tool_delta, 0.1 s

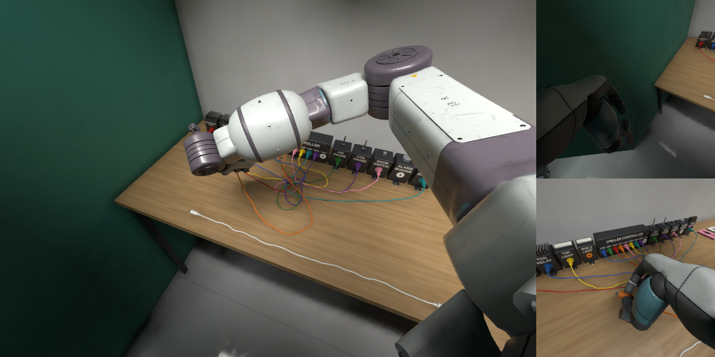R -118 530 534, -28 89 36, 89 11 44, 0, tips 25 44 132, 27 71 135, 9 56 79. L -568 215 113, 21 98 -5, 61 -17 -77, 6, tips 24 -40 133, 26 -77 135, 9 -54 93. Base. Head -27 47. Camera 655, 0 73 68, 100 0 0

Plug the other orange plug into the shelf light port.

R537520502494503519500t502509496i502491496m500499500 L500500500500500500501t500500500i500500500m500500500 B500500500
